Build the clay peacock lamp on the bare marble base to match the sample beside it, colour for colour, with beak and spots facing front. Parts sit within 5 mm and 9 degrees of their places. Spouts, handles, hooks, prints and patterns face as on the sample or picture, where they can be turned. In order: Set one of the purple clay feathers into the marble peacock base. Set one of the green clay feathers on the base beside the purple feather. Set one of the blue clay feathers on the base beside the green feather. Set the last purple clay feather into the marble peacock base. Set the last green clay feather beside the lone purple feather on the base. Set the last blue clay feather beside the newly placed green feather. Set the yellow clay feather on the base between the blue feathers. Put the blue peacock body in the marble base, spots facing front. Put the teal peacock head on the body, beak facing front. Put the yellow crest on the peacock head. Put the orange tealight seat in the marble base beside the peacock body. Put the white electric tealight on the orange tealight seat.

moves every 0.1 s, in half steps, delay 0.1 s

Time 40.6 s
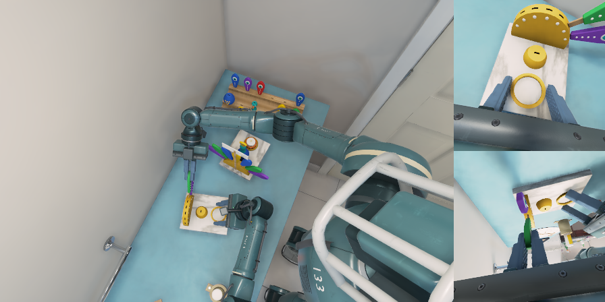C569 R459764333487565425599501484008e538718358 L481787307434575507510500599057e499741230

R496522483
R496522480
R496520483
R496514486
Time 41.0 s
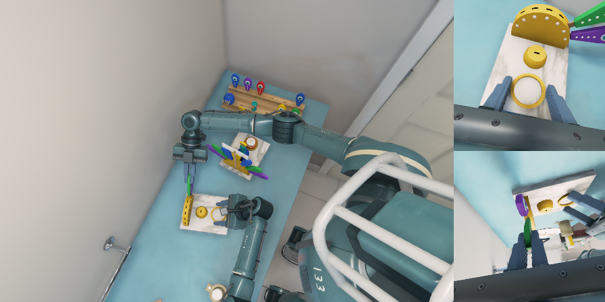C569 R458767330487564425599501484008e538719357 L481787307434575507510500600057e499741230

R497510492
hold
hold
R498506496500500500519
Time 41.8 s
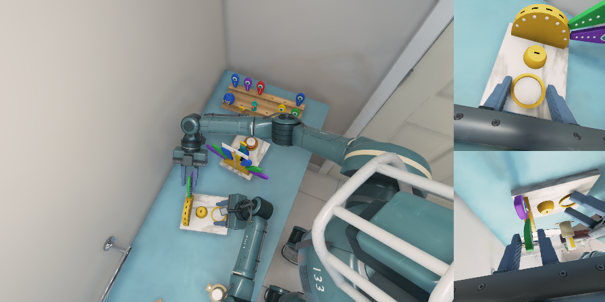C569 R458768329487565425599501484027e537720356 L481787307434575507510500600057e499741230

hold
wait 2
R500490503e503492511
R499474507
R501450514503502500500
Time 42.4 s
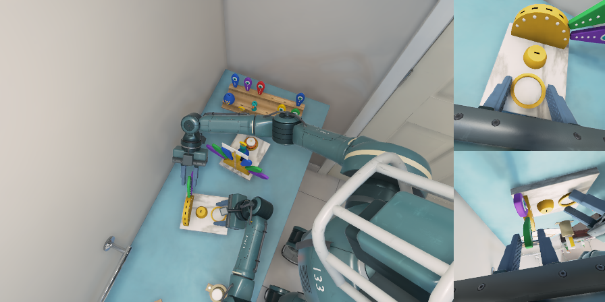C569 R458766329487565425599501484027e538719357 L481787307434575507510500600057e499741230

R501438523503506500500
R501458547507518501500
R500486565510528501500
R501502571513532501500
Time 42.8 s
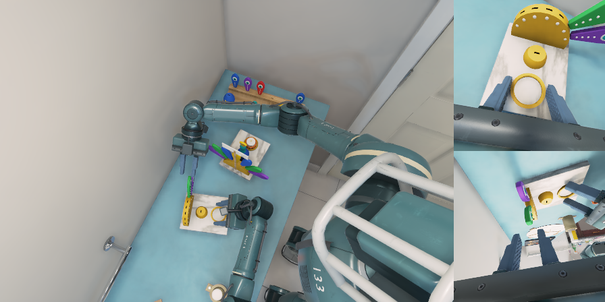C569 R458756337480568429597503475027e542716364 L481787307434575507510500600057e499741230

R501506571514534502500
R502504572514534502500
R502502575513534501500
R504504576513536501500e542488528
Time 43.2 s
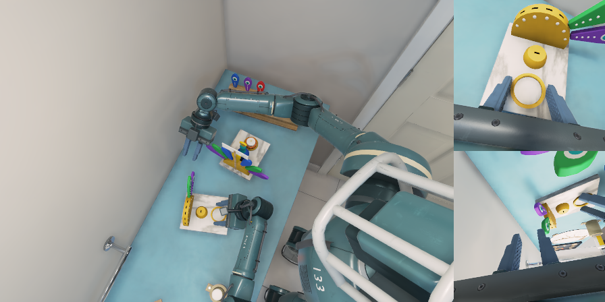C569 R459756353462574445587508451027e553716371 L481787307434575507510500600057e499741230

R509504576510536501500e545488527
R517502577508536500500
R521502578506536497500
R527502578503536494500
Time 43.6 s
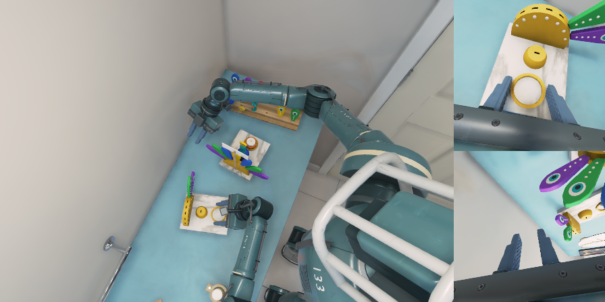C569 R462756370450578463570512430027e563714376 L481787307434575507510499600057e499741230

R532502578500536494500
R536500576500536494500
R539500576498536493500
R541502577495536493500
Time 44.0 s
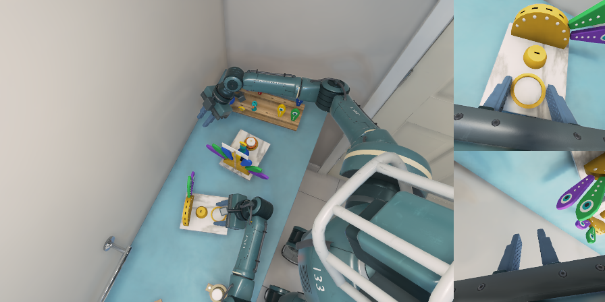C569 R470756387445580478548509413027e572711380 L481787307434575507510499600057e499741230

R541502577495536493500
R542500576495536493500e533478514
R542500576497536494500
R542500579497536494500
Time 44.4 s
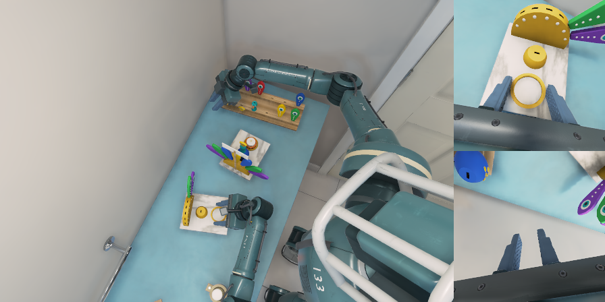C569 R481756406444582492519504402027e582706383 L481787307434575507510499600057e499741230

R542502576497536492500
R542500576497536492500
R543500577497536494500
R543500577497536494500
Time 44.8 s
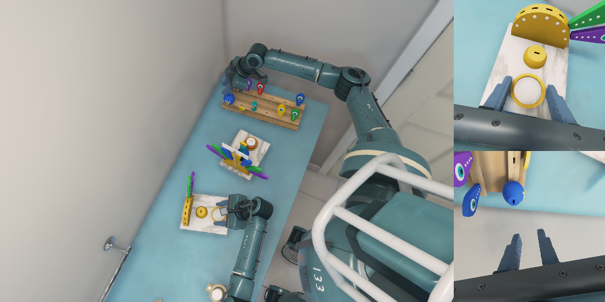C569 R491755423447585505492500400027e586704384 L481787307434575507510499600057e499741230

R541502577497536494500
R535502572499532499500
R527506562499528501500
R513516542500518503500
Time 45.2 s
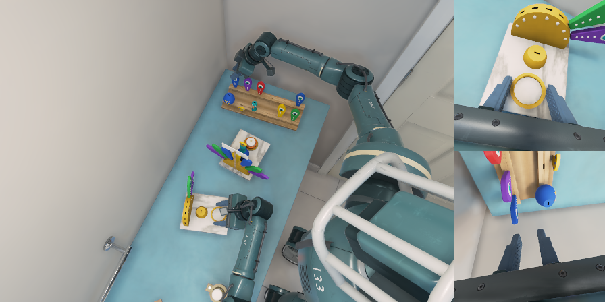C569 R499756437451586514470499405027e586703385 L481787307434575507510499600057e499741230

R498522520501508501500
R496518507
hold
hold
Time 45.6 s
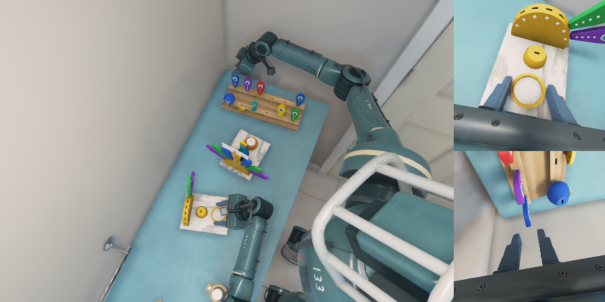C569 R500759441451585518464499407027e585704384 L481787307434575507510499600057e499741230

hold
R499514499500502500500
R497528500497504500500
R493542502
R489548503500502500500
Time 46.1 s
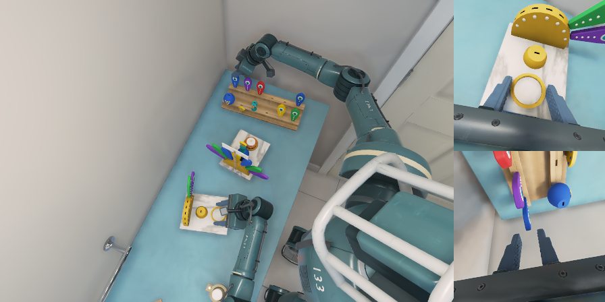C569 R500762441451586518463498407027e584705384 L481787307434575507510499600057e499741230

R489542503
R492532503
R494516503
R499506501
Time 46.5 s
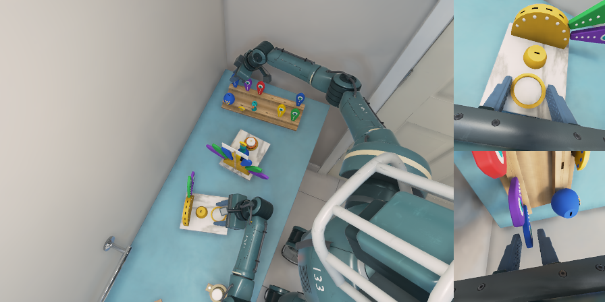C569 R498770441451586518462498408027e579709382 L481787307434575507510499599057e499741230

hold
R500502500500500500473
hold
hold
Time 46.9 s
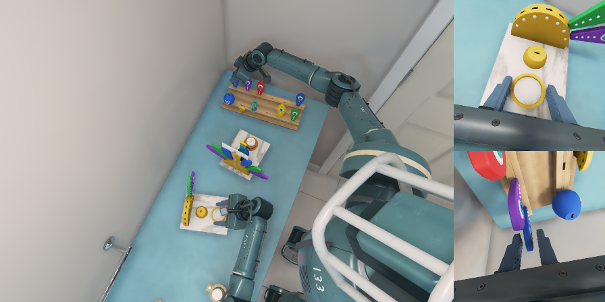C569 R498771441451585518462498408020e579709382 L481787307434575507510499599057e499741230

hold
hold
hold
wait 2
R499488501
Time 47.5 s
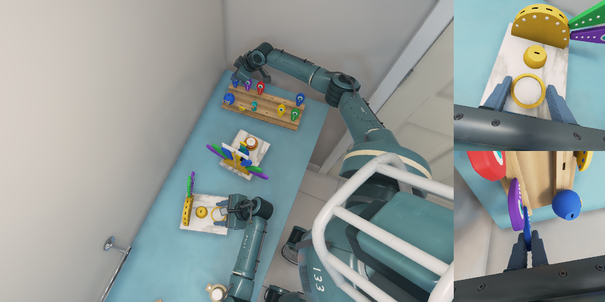C569 R498771441451585518462498408008e579709382 L481787307434575507510499599057e499741230

R499474501
R499460501e512474511
R497450497500498500500e513472512
R486446482501490499500
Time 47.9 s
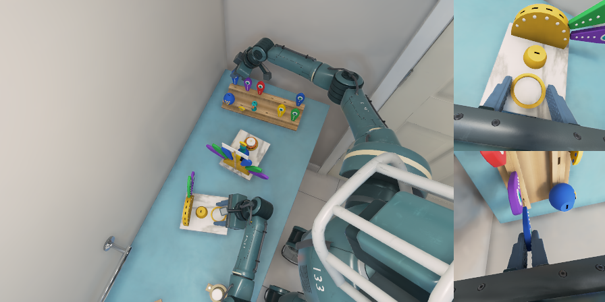C569 R498764441451585518462498408008e581706383 L481787307434575507510499599057e499741230

R471450463500480497500
R459454447501472496500
R453456433503466497500
R451456429503464497500
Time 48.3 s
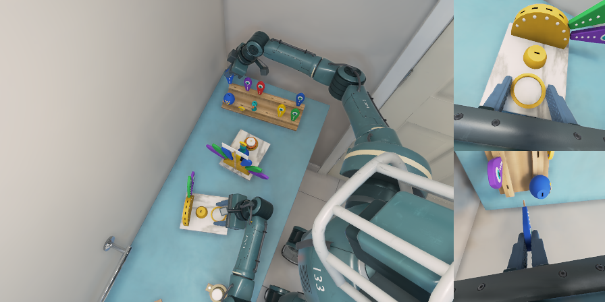C569 R491753432451586511478500402008e581703385 L481787307434575507510499599057e499741230

R451458429500464497500
R451462426500462497500
R454468423500462500500
R459474420500464503500
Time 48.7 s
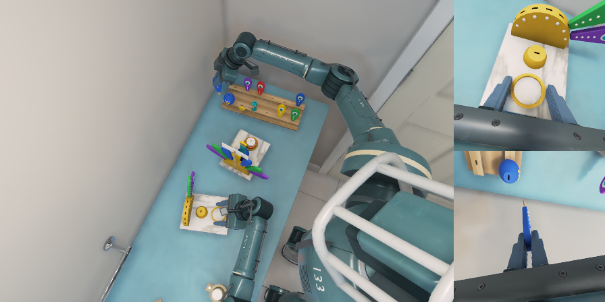C569 R480743415451587498507501400008e575702384 L481787307434575507510499600057e499741230

R463478415499464507500
R469486412498464509500
R473494411496464510500e493508496
R474496409495466512500e496508496
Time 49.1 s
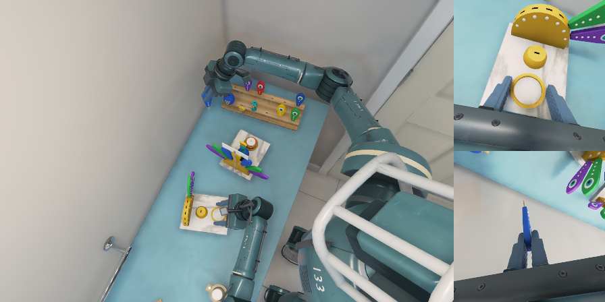C569 R472739396449584484534502406008e571703383 L481787307434575507510499600057e499741230

R476498408496466513500
R480502406496466513500
R480500406494466513500
R478498408494466513500
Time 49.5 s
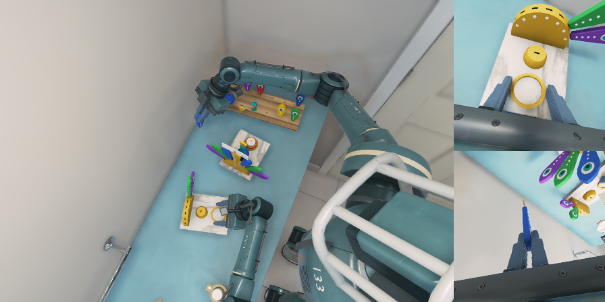C569 R467739375447579468557505418008e570706382 L481787307434575507510499600057e499741230

R478500408494466513500
R478500408496466513500
R480500409496466513500
R481502410495466512500
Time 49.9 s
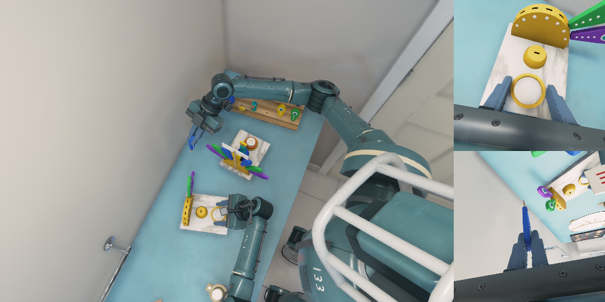C569 R462738352451571450578510438008e562712377 L481787307434575507510499600057e499741230

R483504412493466510500
R483508417493464507500
R486516426492464503500
R490528440490466499500
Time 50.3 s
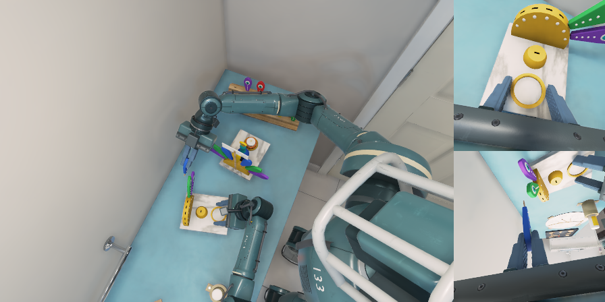C569 R458740333463566434591512460008e552716370 L481787307434575507510499600057e499741230

R493536454490468493500
R495542466489470488500
R497544476491476486500
R498538485494484492500
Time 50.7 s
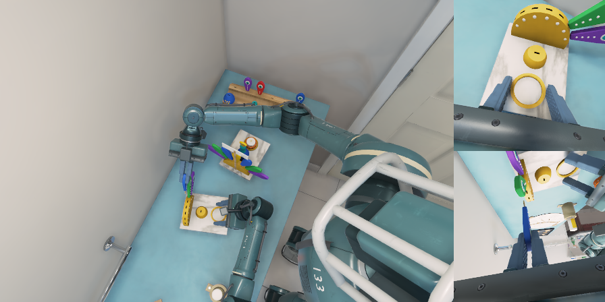C569 R457748325481562424598504479008e544717364 L481787307434575507510499600057e499741230

R498528490
R498516496499498499500
hold
hold
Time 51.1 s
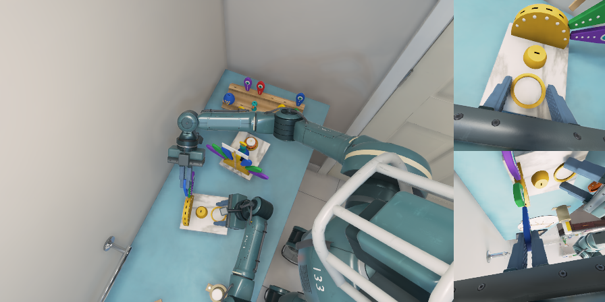C569 R457753323487561422599501485008e539717359 L481787307434575507510499600057e499741230

hold
R499506499
R497512494
R498516493
R498516493
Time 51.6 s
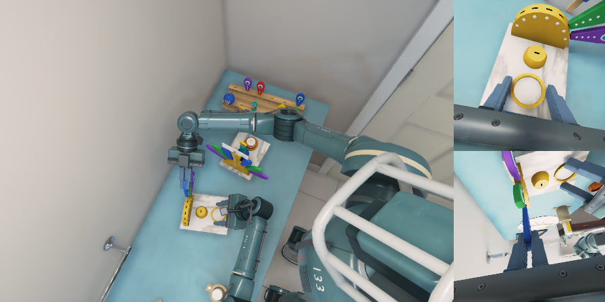C569 R457754322487561422599501484008e538718359 L481787307434575507510499600057e499741230

R498514496
R497512497
R497512497
R498514496
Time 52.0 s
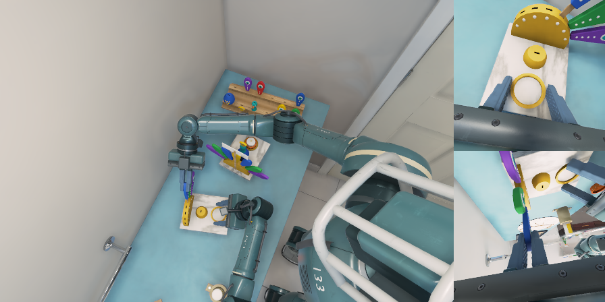C569 R457756321487561422599501485008e538719358 L481787307434575507510499600057e499741230

hold
hold
hold
R497516494
R497524492
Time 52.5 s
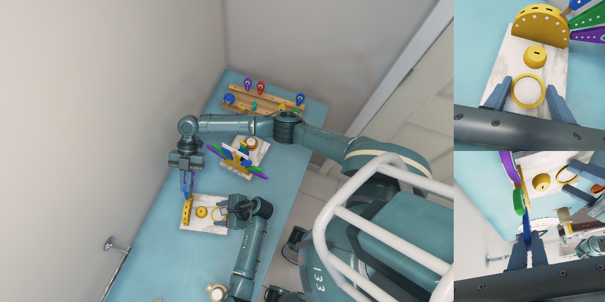C569 R457757321487561422599501485008e538719357 L481787307434575507510499600057e499741230

R498526490e498504496
R497524492e498502496
R497518494
hold
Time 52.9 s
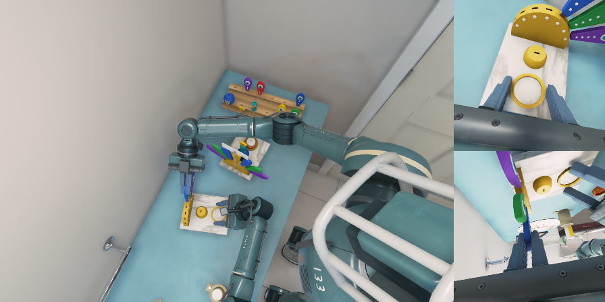C569 R456760320487561422599501485008e537719356 L481787307434575507510499600057e499741230

hold
hold
R498508496500500500519
hold
hold
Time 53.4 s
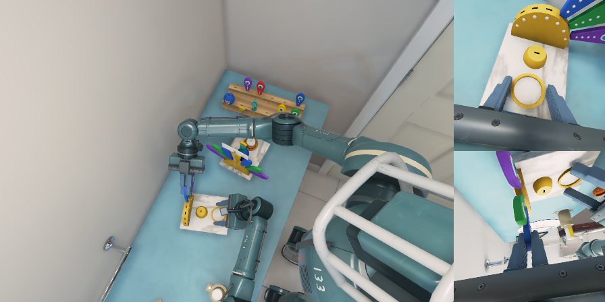C569 R456761320488561422599500485009e537719356 L481787307434575507510499600057e499741230

hold
hold
hold
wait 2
R500490508
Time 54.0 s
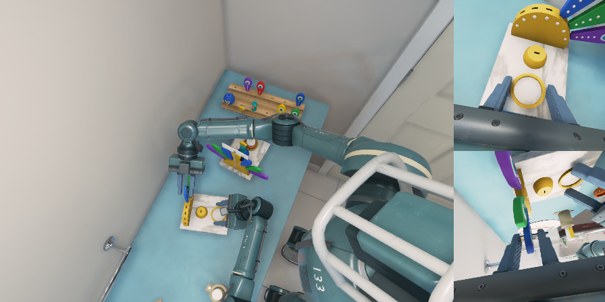C569 R456761319487561422599501485027e537720356 L481787307434575507510499600057e499741230

R502476515
R503456527500502500500
R505446539503506500500
R508458556507516501500
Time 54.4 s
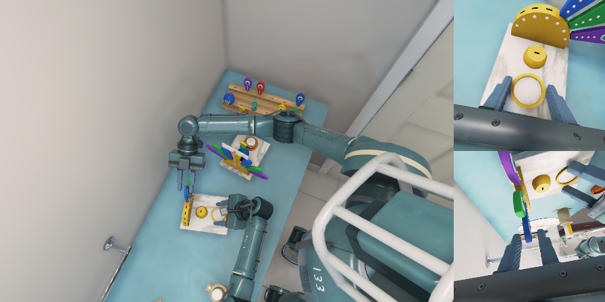C569 R457754323486561422599501483027e540717361 L481787307434575507510499600057e499741230

R509478570511528499500
R512490576513534501500
R512492576514534502500e559490545
R511492575514534499500e554484541
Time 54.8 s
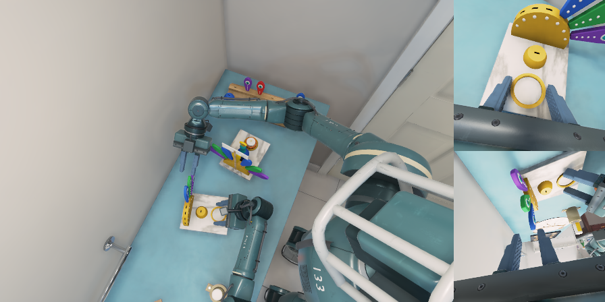C569 R459749336473567431594503466027e549716368 L481787307434575507510499599057e499741230

R514494574514534499500
R518494576513534501500
R519496577510534501500
R524500578507534501500
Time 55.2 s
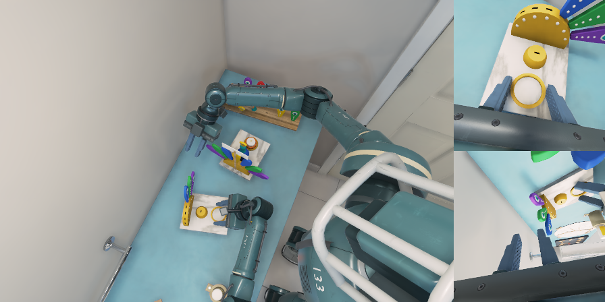C569 R463747353456573448582508443027e562713376 L481787307434575507510499599057e499741230

R531502579506536500500
R539506579501536499500
R542510576499536499500
R545512576497536500500
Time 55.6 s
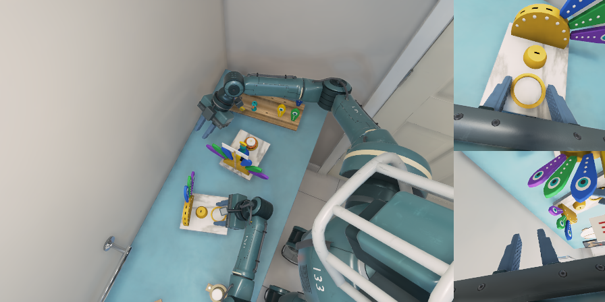C569 R470747371444575464564511424027e575711381 L481787307434575507510499599057e499741230

R550512575496536502500e569474514
R553514575494536500500e567468512 L503510497
R550514575494536500500 L503504497
R550514575496536502500 L507498498
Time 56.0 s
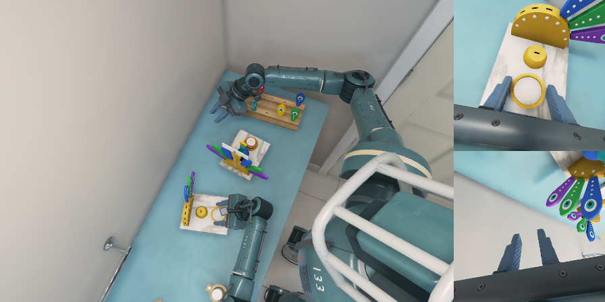C569 R483750390435574481536508407027e594704384 L481787307434575507510499599057e499741230

R553514575497536500500 L513494501499502499500
R555514574496536499500 L519494503500504500500
R555512577494538500500 L524494506499504501500
R555514577494538500500 L526496507499504501500
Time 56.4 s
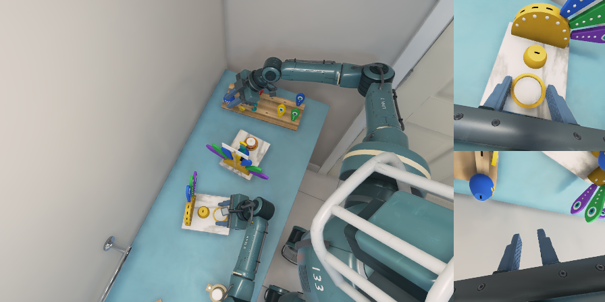C569 R495752406432573497509505401027e604697384 L484787307435576508512500599057e500742230

R556514575496536502500 L524496506500506500500
R556514575496536502500 L523496505
R555512574496536502500 L524496506501504501500
R547512570496532504500 L524496506
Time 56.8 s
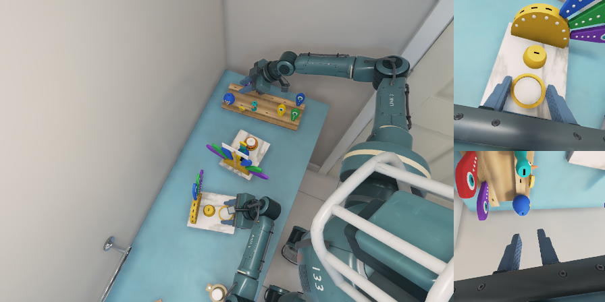C569 R506755421432572512484502401027e608692384 L488787308435576509514500599057e501742231

R537512563496528507500 L524496506500504500500
R519516542497518506500 L524496506500504500500
R502520518500508503500 L526496504500504500500
R497514506 L526496504500504500500
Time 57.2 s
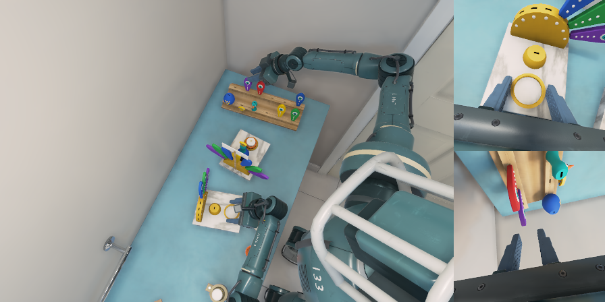C569 R514758434433570524465498406027e610690384 L493787309436576511516500599057e503743232

R499504501 L524498506500504500500
R500500500 L520498505501504501500
L516496503
L510496501500502500500
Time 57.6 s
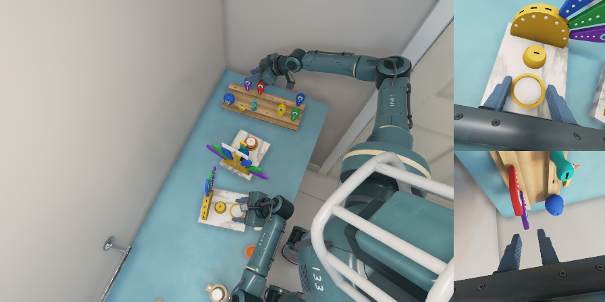C569 R514759435433570525464498407027e609692384 L498787310436576512519500598057e505743233

hold
hold
hold
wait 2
R501498499
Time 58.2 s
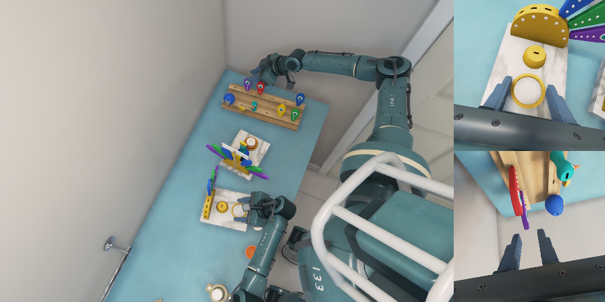C569 R514759435433570525464498407027e609692384 L499787310436576513520500598057e506744234

hold
hold
hold
R496510504500504500500
R491520510501508501500
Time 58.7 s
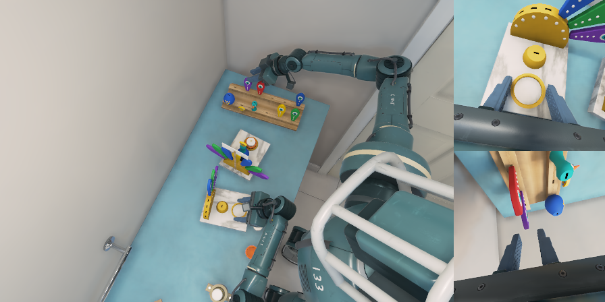C569 R514759435433570525464498407027e609692384 L499787310436576513520500598057e506744233

R485532511501508501500
R482542508
R483538506
R489528506
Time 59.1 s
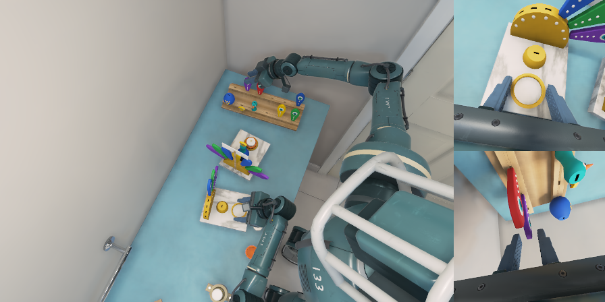C569 R511766437433569528460498409027e605699383 L499787310436576513520500598057e506744233

R494514503
hold
hold
R500498500500500500473
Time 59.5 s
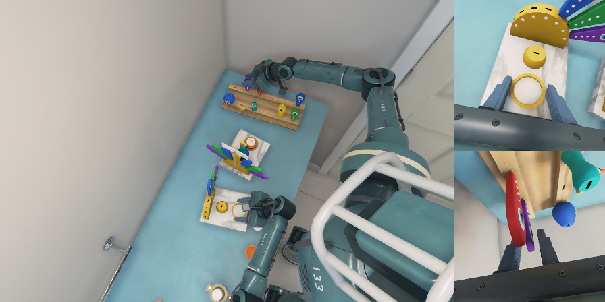C569 R510770438433569528460498409027e603703382 L499787310436576513520500598057e506744233

R500500500
hold
hold
hold
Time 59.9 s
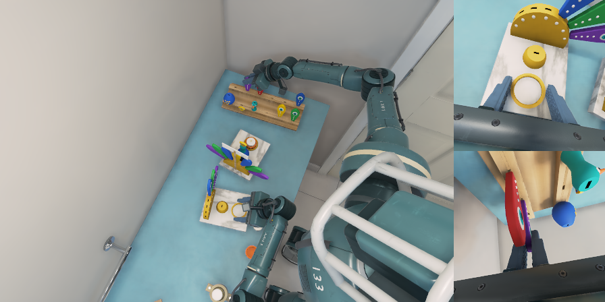C569 R509770438433569528460498409009e603703382 L499787310436576513520500598057e506744233

hold
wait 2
R501486501 L501500501
R501472501 L501502501
R501456501 L501506499
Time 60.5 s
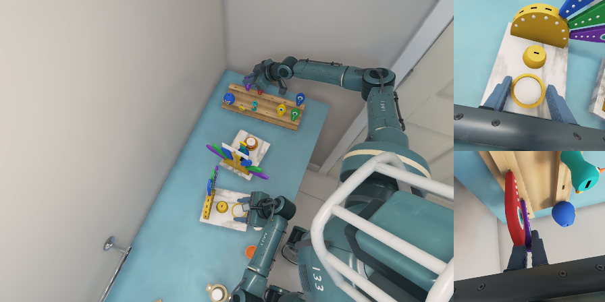C569 R509768438433569528460498409008e604701383 L499787310436576513520500598057e506743234

R498448496501500499500 L501512499
R486448474507494493500 L501516499
R471454452509488487500 L501518499
R460460434513484482500
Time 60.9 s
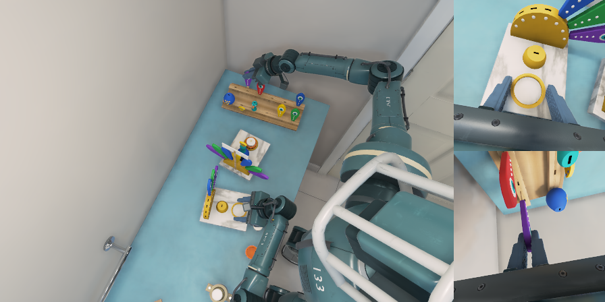C569 R508758435434570528461501408008e606696384 L499787310435575513519500598057e506743234

R455462422516480479500
R451462418517480478500e475508504
R451462418519480479500e463514505
R451464418519478479500
